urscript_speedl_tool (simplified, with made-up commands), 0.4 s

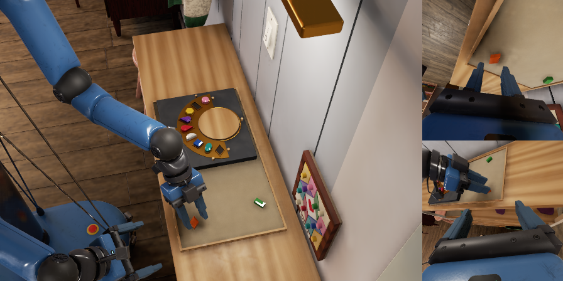R -149 992 447, 64 58 51, 44 28 -85, 94. L -41 1055 553, 27 88 -39, 81 0 58, 38. Base. Camera 1981, 0 80 60, 100 0 0

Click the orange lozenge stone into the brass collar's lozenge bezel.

right: speedl(in_tool([0.000, 0.000, 0.000, 0.00, 0.00, 0.00]), a=5)
right: rq_move(0)
left: speedl(in_tool([0.012, 0.003, 0.024, -0.01, 0.00, -0.02]), a=5)
left: rq_move(151)
set_base([0.000, 0.000, 0.000])
